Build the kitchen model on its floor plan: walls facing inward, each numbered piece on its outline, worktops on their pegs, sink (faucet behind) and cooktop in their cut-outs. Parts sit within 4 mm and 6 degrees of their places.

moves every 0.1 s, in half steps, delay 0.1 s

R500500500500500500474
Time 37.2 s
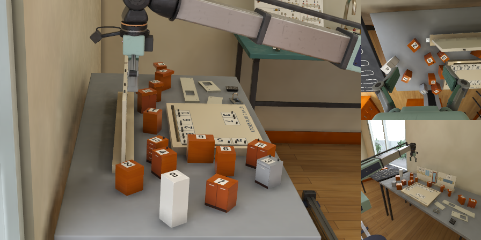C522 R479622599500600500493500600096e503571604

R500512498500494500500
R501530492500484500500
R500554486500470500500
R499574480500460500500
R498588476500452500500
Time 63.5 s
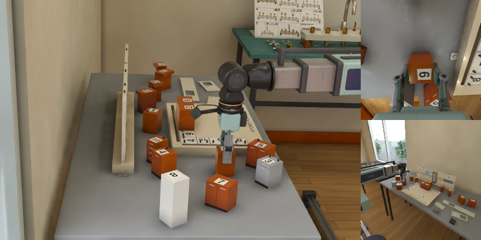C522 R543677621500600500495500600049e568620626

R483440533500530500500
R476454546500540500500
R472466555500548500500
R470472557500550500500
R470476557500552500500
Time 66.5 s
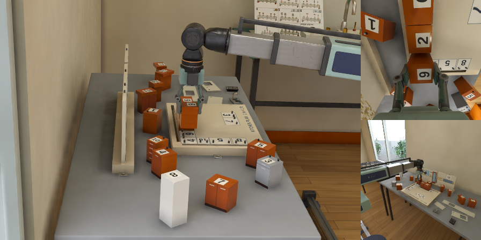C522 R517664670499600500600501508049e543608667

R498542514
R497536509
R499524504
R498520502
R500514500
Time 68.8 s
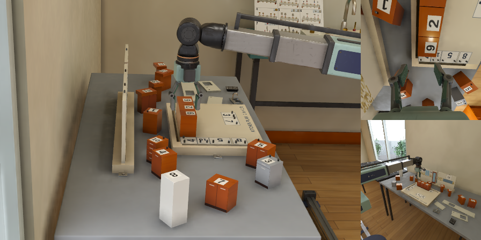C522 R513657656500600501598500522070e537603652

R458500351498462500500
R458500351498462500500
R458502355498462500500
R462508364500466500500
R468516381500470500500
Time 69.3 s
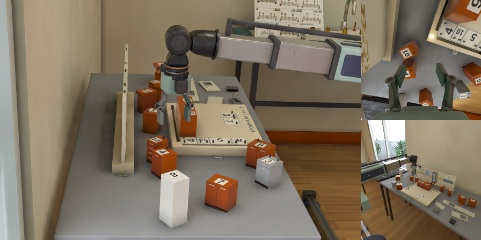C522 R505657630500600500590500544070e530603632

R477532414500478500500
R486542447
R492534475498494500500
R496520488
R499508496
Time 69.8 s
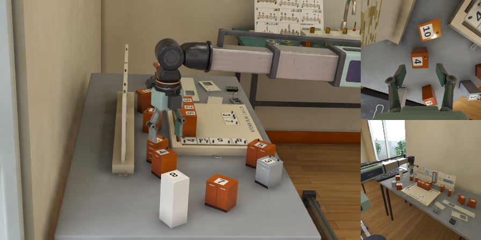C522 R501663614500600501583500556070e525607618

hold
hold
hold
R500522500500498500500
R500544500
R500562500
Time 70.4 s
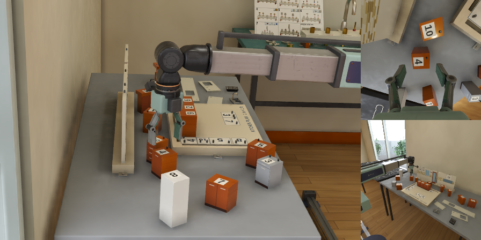C522 R501665613500600500582500557070e525611618

R500564500
R500558500
R500546500
R500528500
hold
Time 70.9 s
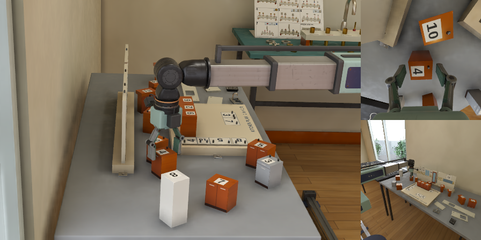C522 R501676613500600500582500557070e525620618

R500506500
R500502500500500500460
R500500500500500500460
R500500500500500500460
R500500500500500500460
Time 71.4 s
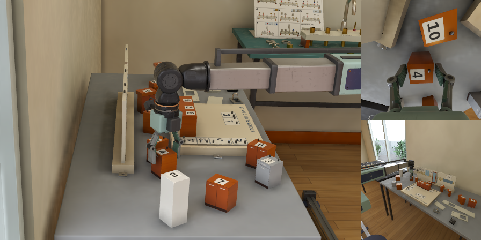C522 R501678613500600500582500557049e525620618

R500500500500500500490
R500500500500500500490
R500500500500500500490
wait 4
R500470502500498500500
R501438504500492500500
R504412512500480500500
R509404519500466500500
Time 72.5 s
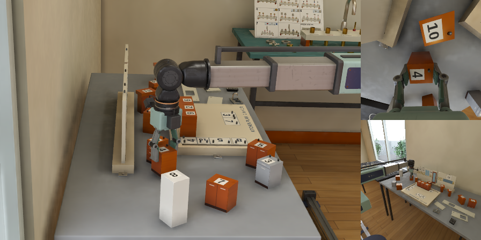C522 R501674613500600500582500558049e525617618

R512408527500456500500
R513416530500450500500
R513426532500448500500
R513436530500448500500
R513452530502446500500
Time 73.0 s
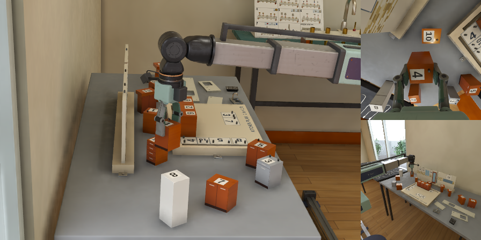C522 R503655619500600500560500580049e528600623

R513468530502446500500
R513482532502446500500
R513492532500448500500
R513496532500448500500
R513498530500448500500
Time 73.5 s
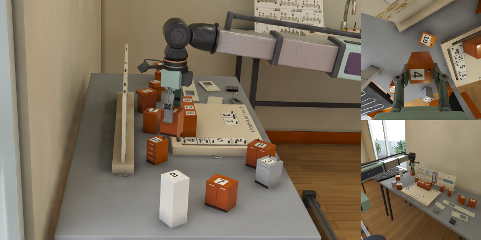C522 R505650624500600500530500595049e530597627

R513500530500446500500
R513500530500446500500
R513500532500446500500
R513500532500448500500
R513500530500448500500
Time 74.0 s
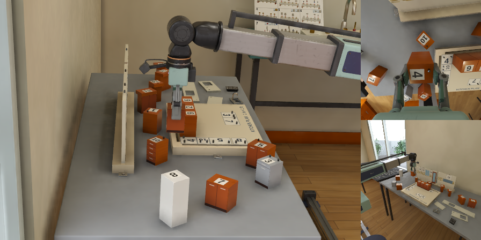C522 R508650630500600500494500600049e532597633

R513500530500448500500
R513500530502446500500
R513500532502446500500
R513502532502446500500
R513504530500446500500
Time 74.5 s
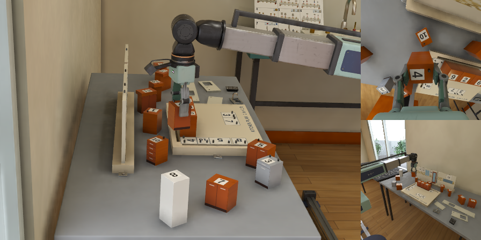C522 R510650637500600500459500591049e535597638

R513506530500448500500
R513508530500448500500
R513508532500448500500
R513508532500446500500
R513508530500446500500
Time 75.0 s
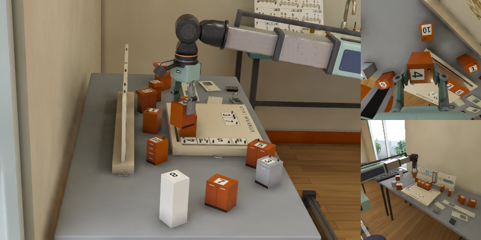C522 R513652643500600500427500569049e538598645

R513508530500446500500
R513508530500446500500
R513508532500448500500
R513508532500448500500
R513506530502448500500
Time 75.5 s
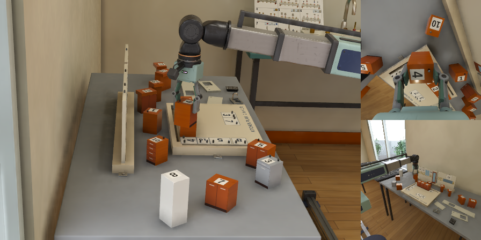C522 R515653650500600500407500538049e540600650

R513506530502446500500
R513508530500446500500
R512518529500450500500
R510530527500458500500
R507544519500470500500
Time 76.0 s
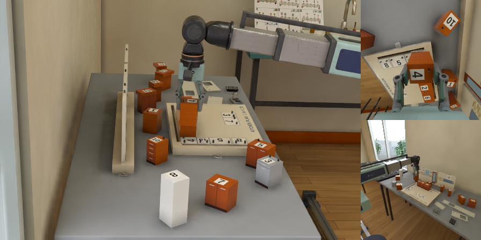C522 R518655656500600500400500503049e543602655

R504550512500482500500
R503540506
hold
hold
R500502500
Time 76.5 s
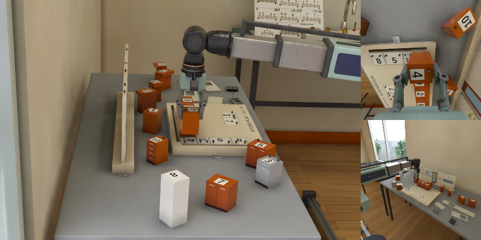C522 R518663657500600500400500493049e543608656

hold
hold
R499520508
R498536514
R498542514
R498534510
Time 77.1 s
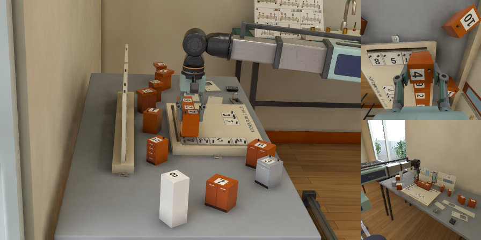C522 R518666659500600500400500493049e543611658

R499524504
R498520502
R498516500
hold
hold
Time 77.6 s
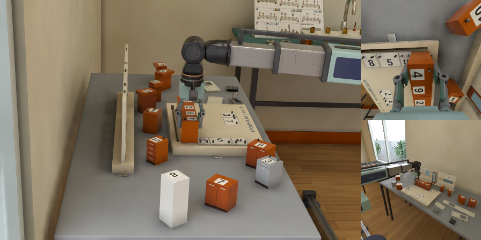C522 R518671660500600500400500493049e543615658

hold
R500502498500500500510
hold
hold
hold
R500500500
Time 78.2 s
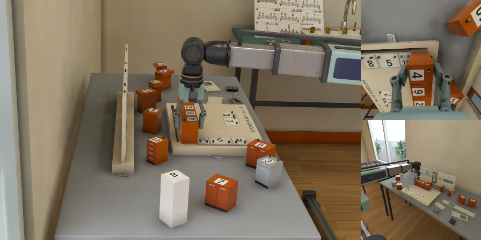C522 R518671659500600500400500493059e543615658

hold
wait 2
R500474500
R500448500
R495426497502496502500
R490422489504490501500
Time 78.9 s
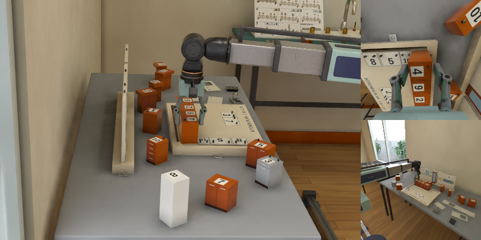C522 R518667660500600500400500493059e543612658

R480438475506480501500
R468460462510470501511
R461480453512462502500
R456492448515456504500
R454496446515454506500
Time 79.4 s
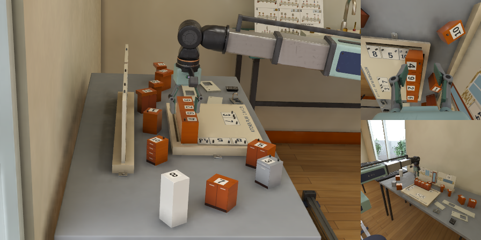C522 R513657654499600506403500476068e539603651

R453498444515454506500
R451500445515456506500
R451500445515456508500
R453500444513454508500
R453500444512454510500
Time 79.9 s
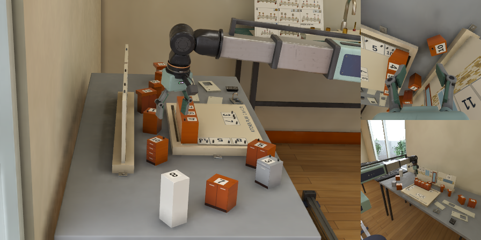C522 R504657643491599514415500447070e534603638

R458508450511458508500
R463518457509466509500
R473532470507476507500
R483538480503484504500
R490532489
